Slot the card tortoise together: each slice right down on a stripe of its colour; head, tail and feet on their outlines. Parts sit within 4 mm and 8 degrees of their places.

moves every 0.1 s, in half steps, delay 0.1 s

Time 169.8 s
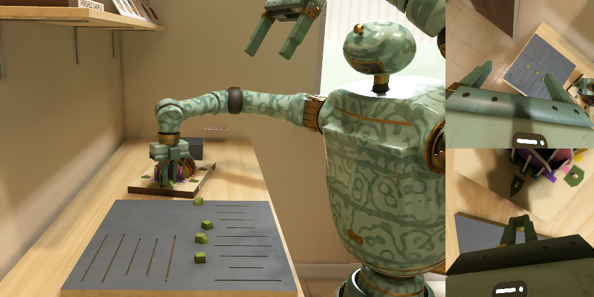C515 R459606554499600501587500550017e511547605 L518502438452585477458500591110e591492410

R491496525500536500500
R491496525500536500500
R491498525500536500500
R491498525500538500500
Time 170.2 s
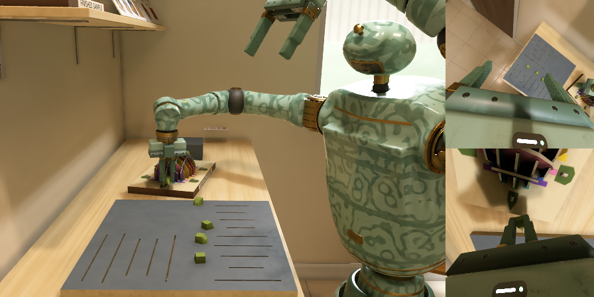C515 R457605559500600501597500524017e512547607 L518502438452585477458500591110e591492410

R490498523500536500500
R491498525500536500500
R491498525500534500500
R492498523500532500500
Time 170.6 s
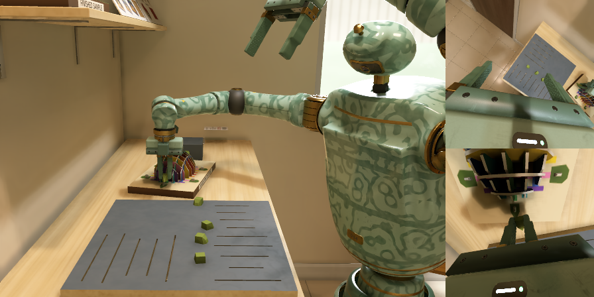C515 R455605565500600501600500496017e513548608 L518502438452585477458500591110e591492410

R493500520500524500500
R494504517500514500500
R496504510500506500500
hold
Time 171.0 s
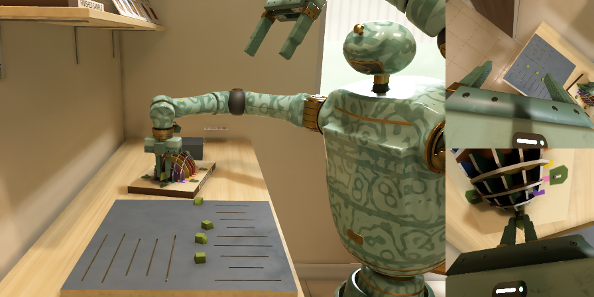C515 R453606569501600501598500481017e514548609 L518502438452585477458500591110e591492410

hold
hold
R504508499
R504516499499500498500
R504516499
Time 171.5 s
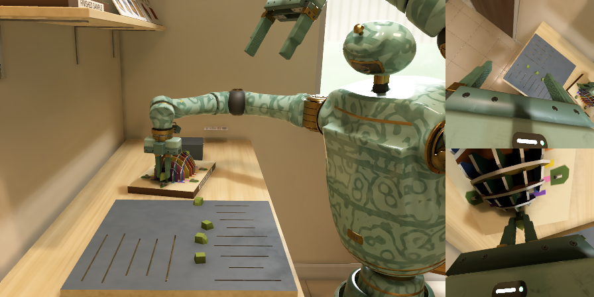C515 R453607569501600501598500481017e514549609 L518502438452585477458500591110e591492410

R502510499
R501508502
R501508502
R500510500
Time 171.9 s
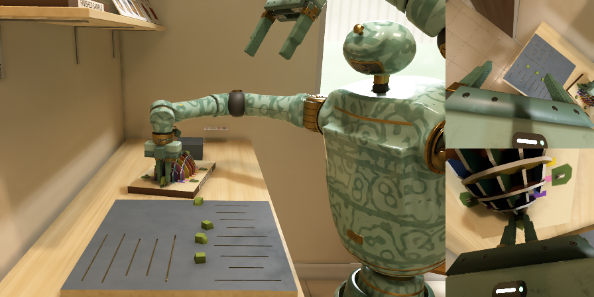C515 R454610569501600501598499481017e513550609 L518502438452585477458500591110e591492410

R502512499
R502508499
hold
hold
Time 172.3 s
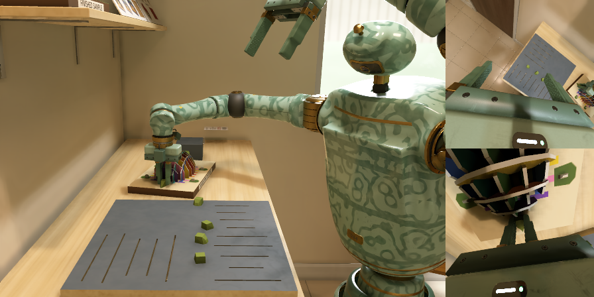C515 R453612569501600501598499481017e513550609 L518502438452585477458500591110e591492410

hold
R503500501500500500520
hold
hold
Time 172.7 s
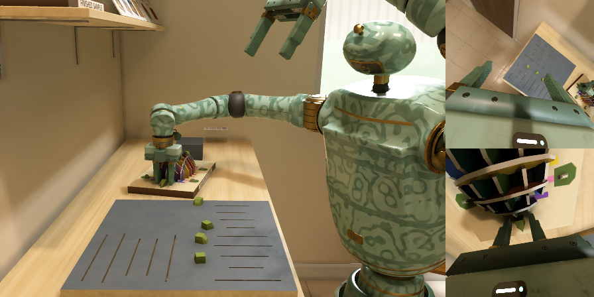C515 R454612569501600501598499481037e514551609 L518502438452585477458500591110e591492410

R500498500
R500490500
R502472499
R512460487500502500500e501480502
R532454466500504500500
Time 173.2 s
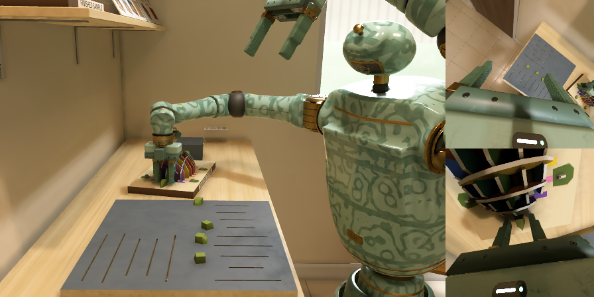C515 R454610569501600501598499481037e514550609 L518502438452585477458500591110e591492410

R551464445500506500500
R565486431500508500500
R570502422498510501500
R573508419498510501500
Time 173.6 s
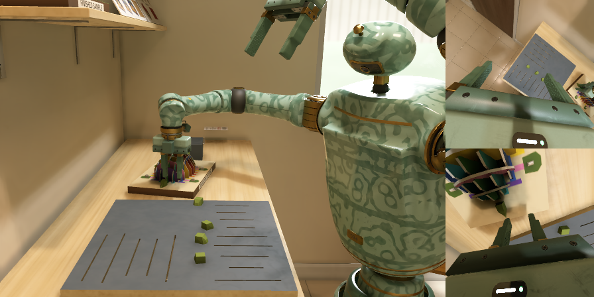C515 R463603558501600501597500477037e514547610 L518502438452585477458500591110e591492410

R572510422500510500500
R567510426500508500500
R557512438497506499500
R542512455497504499500
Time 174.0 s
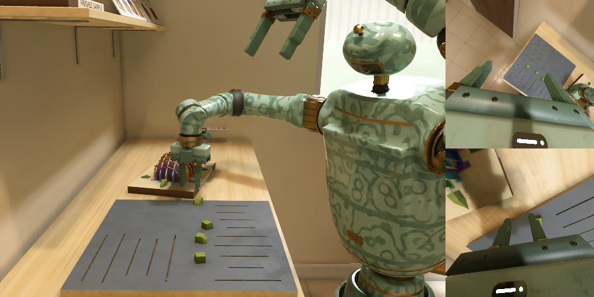C515 R479605541499600501595501470037e511549606 L518502438452585477458500591110e591492410

R524510473
R511504489
hold
R500500500500502500500
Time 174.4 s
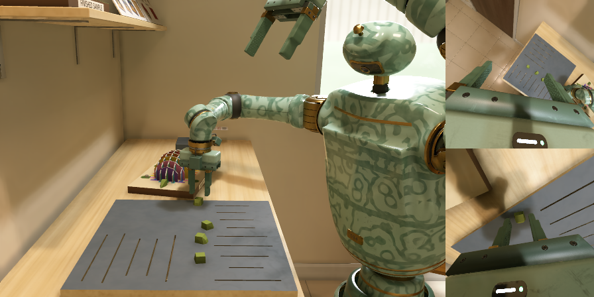C515 R485607534500600500595500468037e509551603 L518502438452585477458500591110e591492410

R500500500
hold
R501504502e500494500
R498516501
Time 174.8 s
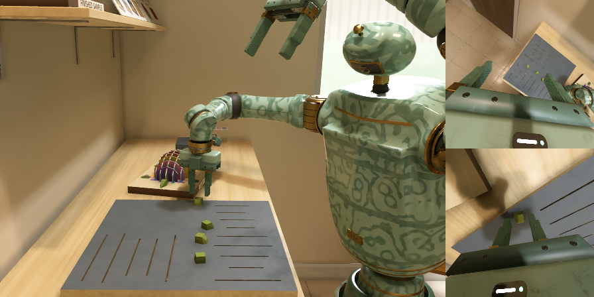C515 R485607534500600500594500467037e509551603 L518502438452585477458500591110e591492410

R498526501
R500530500
R502522499
hold
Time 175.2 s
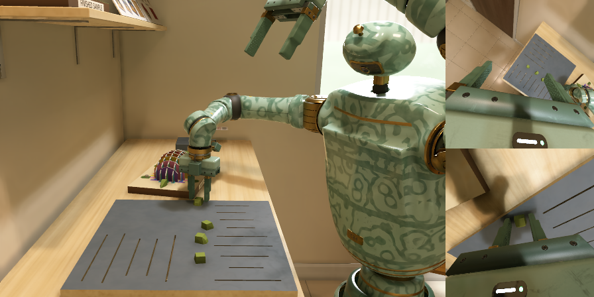C515 R484612535500600500594500467037e509552603 L518502437452585477458500591110e591492410

hold
hold
R501500502500500500463
hold
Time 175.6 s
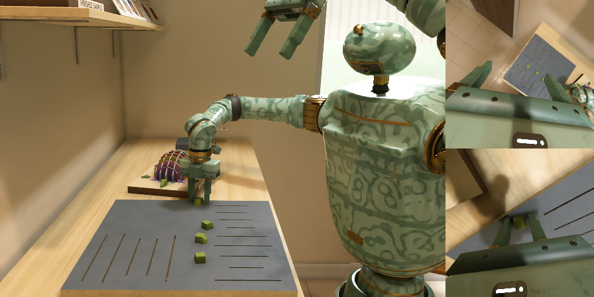C515 R484613534500600500594500467037e509552603 L518502438452585477458500591110e591492410

hold
hold
hold
hold
R501482502
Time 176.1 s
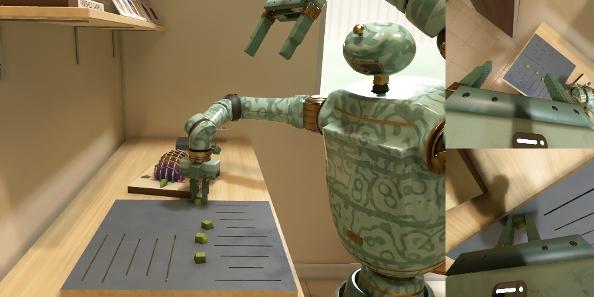C515 R484614535500600500594500467023e509552603 L518502438452585477458500591110e591492410

R498462505
R491442521500510500500
R483432539500522500500
R477440555499530498500
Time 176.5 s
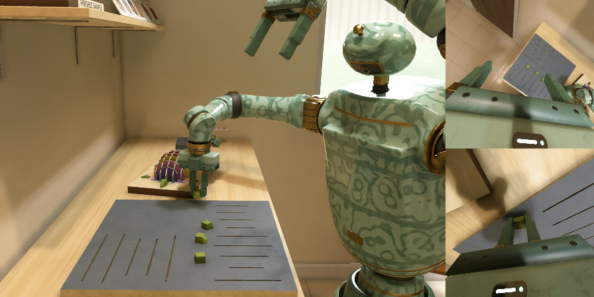C515 R483606537500600500593500464023e510550605 L518502437452585478458500591110e591492410

R469452568500534500500
R465464574500536500500
R464474577500536500500
R464480577502536499500
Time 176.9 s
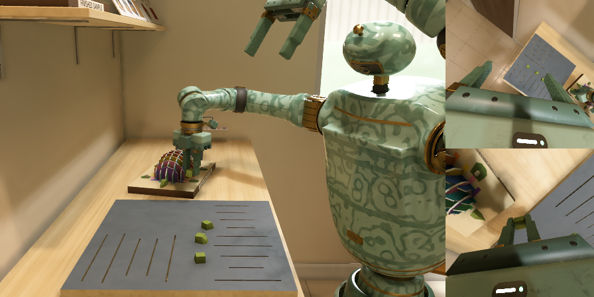C515 R477595550500600500582500442023e516546612 L518502438452585478458500591110e591492410

R464484577503536501500
R464486577503536501500
R465486579500536500500
R465484579500536500500
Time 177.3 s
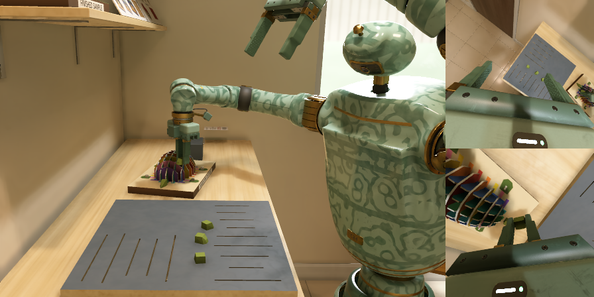C515 R468592567500600500563500423023e521546617 L518502438452585478458500591110e591492410

R464486577501536502500
R464488577503536501500
R464490577502536499500e500490500
R462492578502536499500
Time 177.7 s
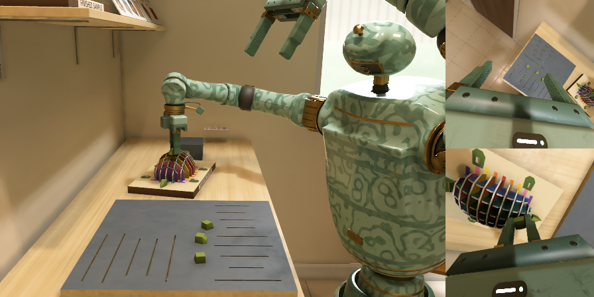C515 R460589584500600500540500408023e523546619 L518502438452585478458500591110e591492410

R462496578501534502500
R464504577501534502500
R464512577503536501500
R463524575503536501500
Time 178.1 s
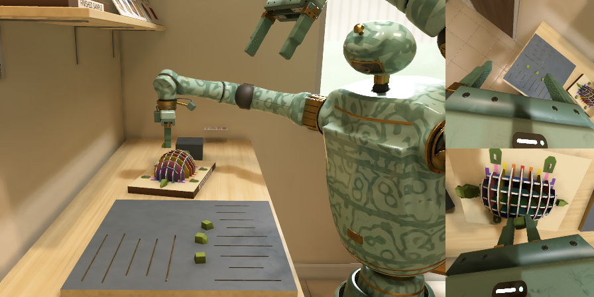C515 R452588601501600500514500401023e522545618 L518502438452585477458500591110e591492410

R466540570503534501500
R471558557503532501500
R478570541503526501500
R487562522501516502500
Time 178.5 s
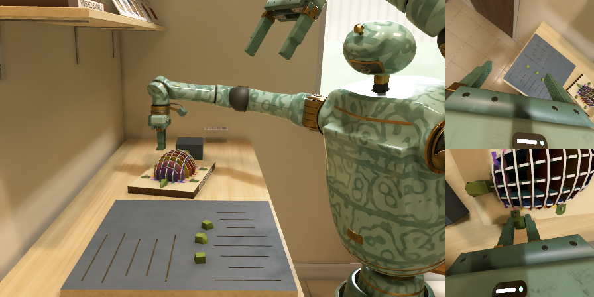C515 R445597616501600501487501401023e517547613 L518502438452585477458500591110e591492410

R495546509
R499522503
R500506500
hold
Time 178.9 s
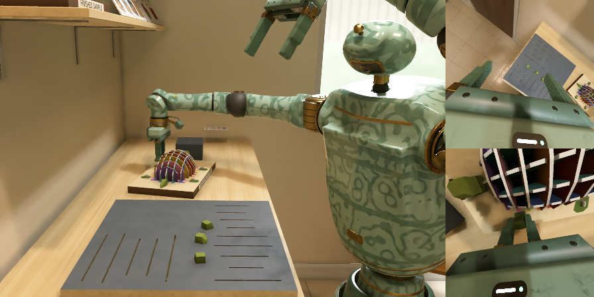C515 R443607620501600501480501402023e515550611 L518502438452585477458500591110e591492410

hold
R501504497
R501508497
R502510499
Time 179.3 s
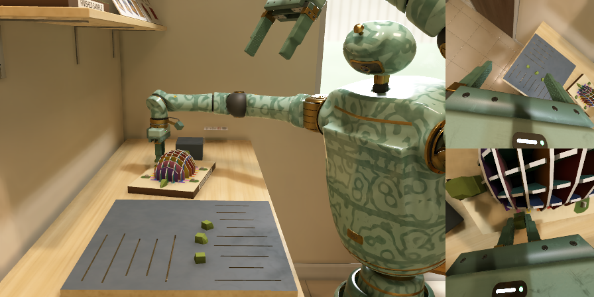C515 R443608619501600501481501402023e515551611 L518502438452585477458500591110e591492410

R502508499
R502506499
R502508499
R500512500502500499500
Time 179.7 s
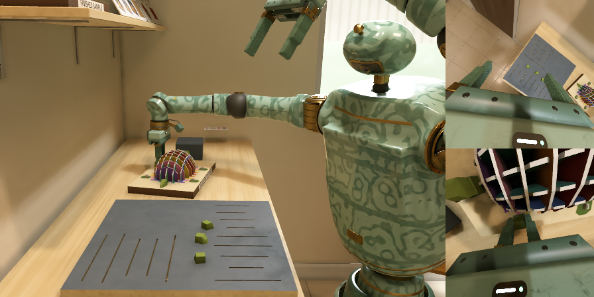C515 R443610619501600501480501402023e515551611 L518502438452585477458500591110e591492410

R500512500
R500508500
R502502499
hold
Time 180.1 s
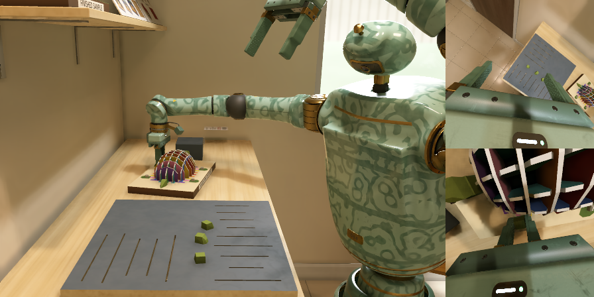C515 R443612619501600502480502402023e515552611 L518502438452585477458500591110e591492410

hold
R502500499500500500514
hold
hold
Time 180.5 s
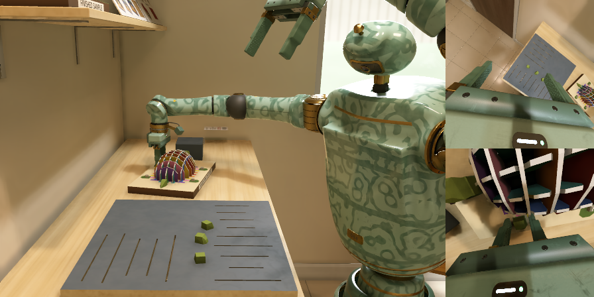C515 R443612619501600502480502402037e515552611 L518502438452585477458500591110e591492410

hold
R500496500
R500482500
R502462499
R504442494500492500500
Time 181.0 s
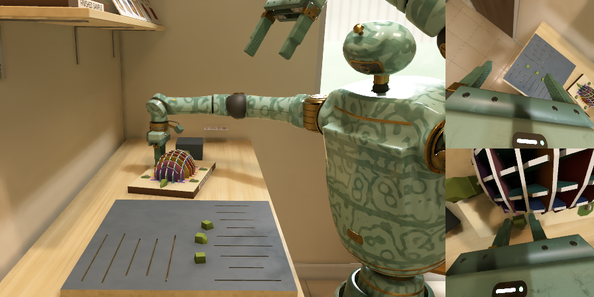C515 R443610619501600502480502402037e515552611 L518502438452585477458500591110e591492410

R508432488500482500500
R510436481500472500500
R511446474500466500500
R511456470499464498500
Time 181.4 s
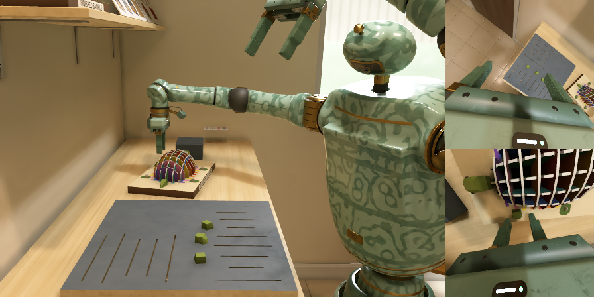C515 R444596616500600502496502400037e517547613 L518502438452585477458500591110e591492410

R513464467499464498500
R516472464500462500500
R517478461500462500500
R517482461500464500500
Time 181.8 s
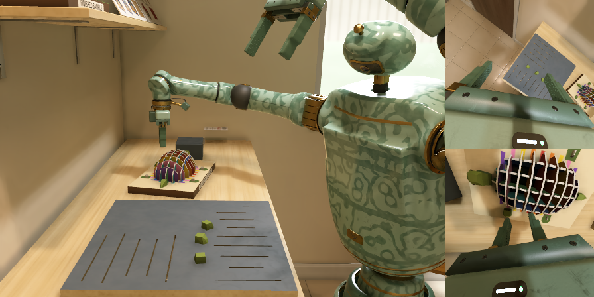C515 R447589608500600502524502403037e519545615 L518502438452585477458500591110e591492410

R515486462500464500500
R514490460497464499500
R516492459497462499500
R518494458500462500500
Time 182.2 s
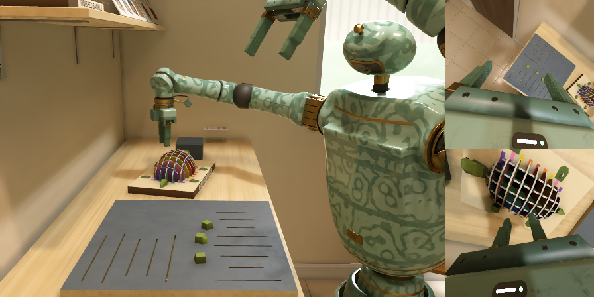C515 R450586599500600501550501413037e520544616 L518502438452585477458500591110e591492410

R516496459500464500500
R516498459500464500500
R516500459500464500500
R516502459500464500500e501490502
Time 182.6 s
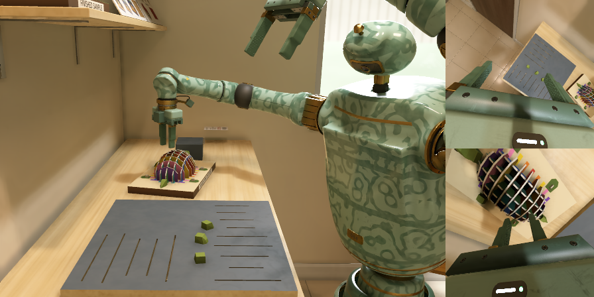C515 R454586590499600502572502431037e521544617 L518502438452585477458500591110e591492410

R516502459500464500500e499492498
R516502459498462501500
R517504461497462499500
R517504461499464498500
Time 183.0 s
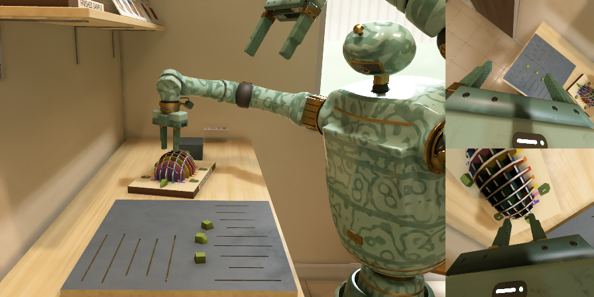C515 R457587581499600501589501454037e521543617 L518502438452585477458500591110e591492410

R516506459500464500500
R516506459500462500500
R516506459500462500500
R516506459500464500500
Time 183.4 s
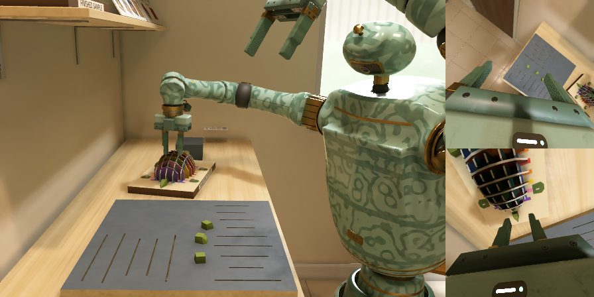C515 R461588573499600501598501481037e520543616 L518502438452585477458500591110e591492410

R516508459500464500500
R517508461500464500500
R517508461500464500500
R514508460500462500500
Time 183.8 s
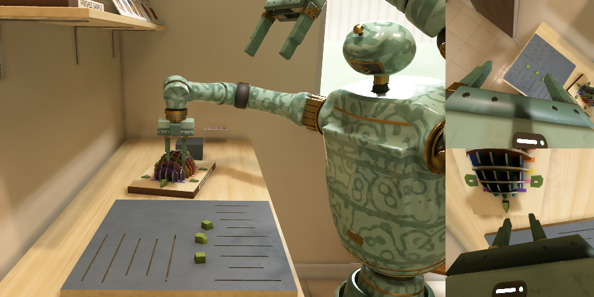C515 R464590564499600501600501509037e518543614 L518502438452585477458500591110e591492410

R514508460500462500500
R516506459498464501500
R517506461497464499500
R517508461500464500500
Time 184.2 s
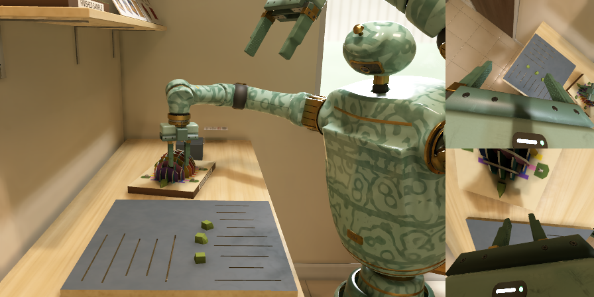C515 R467592555499600500593501536037e515543611 L518502438452585477458500591110e591492410

R516508459500464500500
R516508459500462500500
R516508459500462500500
R517508461500464500500e485494478
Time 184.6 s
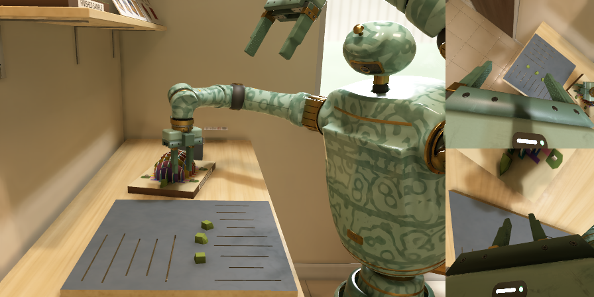C515 R471594546499600500579500561037e512543607 L518502438452585477458500591110e591492410

R517508461500464500500e488490481
R514506460500464500500e487492479
R514506460500464500500e483500474
R516508459500462500500e483504474
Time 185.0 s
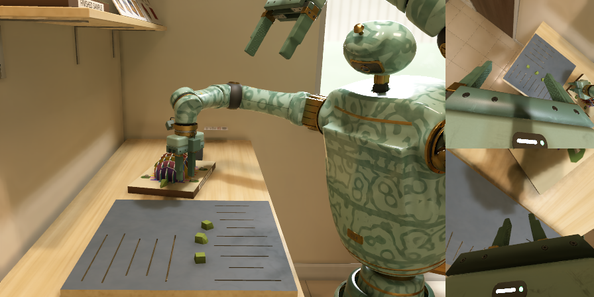C515 R474596537499600500560500580037e509542603 L518501438452585477458500591110e591492410

R516508459500462500500e486500476
R517506461500464500500
R517508461500464500500
R516508459500464500500
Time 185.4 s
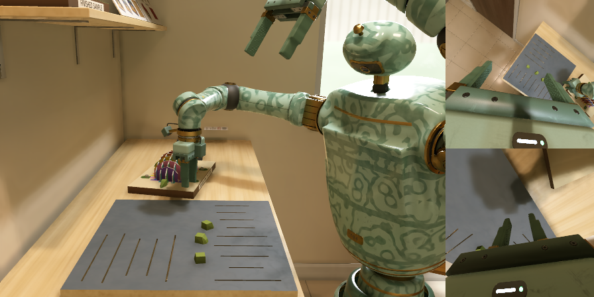C515 R478598528500600500535500594037e506542597 L518501438452585477458500591110e591492410

R514508460500464500500
R517508461498462501500
R517508461498462501500
R517508461500464500500
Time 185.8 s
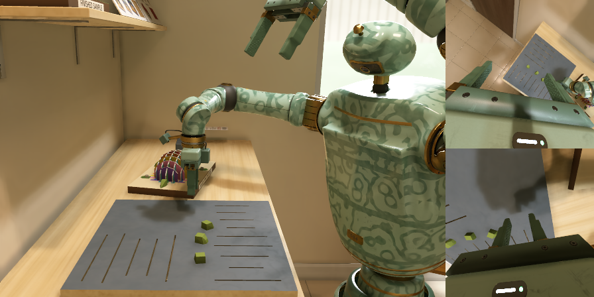C515 R481600520499600500507500600037e503542590 L518502438452585477458500591110e591492410

R516508459500464500500
R516508459500464500500
R515506462500464500500
R515506462500462500500
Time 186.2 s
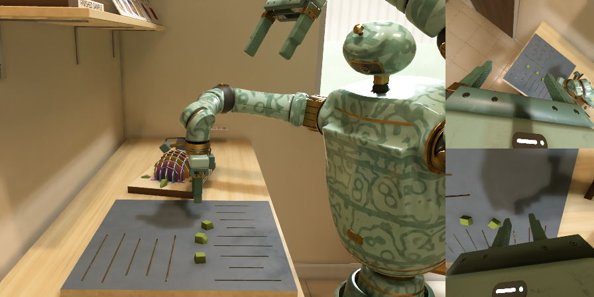C515 R484602511500600500479500598037e500542583 L518502438452585477458500591110e591492410

R516508459500462500500
R516508459500464500500
R515506462500466500500
R510504477500478500500
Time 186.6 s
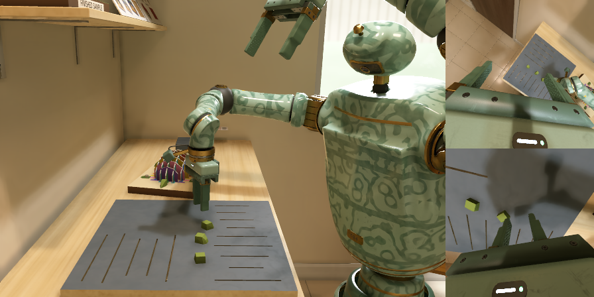C515 R487604502500600500452500588037e498542575 L518502437452585477458500591110e591492410

hold
hold
hold
R507502486500486500500
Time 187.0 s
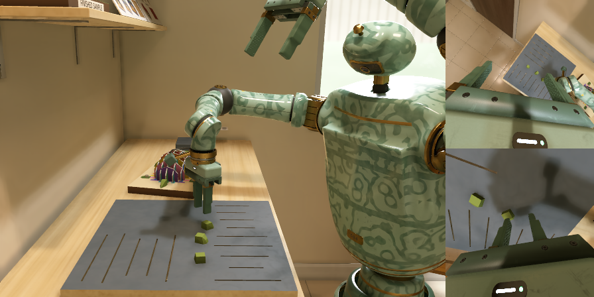C515 R488605500500600500447500585037e498542572 L518502438452585477458500591110e591492410

R512506471500474500500
R512510465500478500500
R511512470500488500500
R509508484
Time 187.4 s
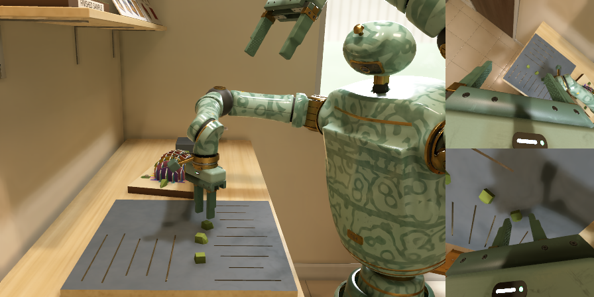C515 R490606494500600501435500576037e497542567 L518502437452585477458500591110e591492410

hold
hold
R500502500498496501500
R500508500498494501500
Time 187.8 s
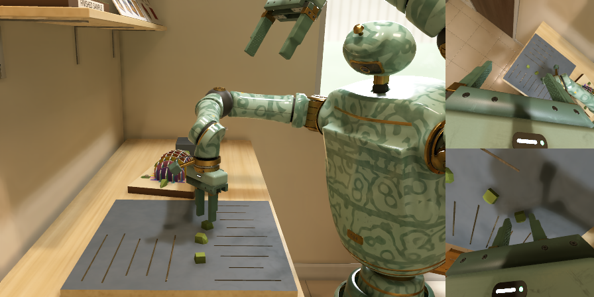C515 R491607493500600500434500575037e497543565 L518502438452585477458500591110e591492410

R499514503498494501500
R501520502500494500500
R500524500500496500500
R500522500
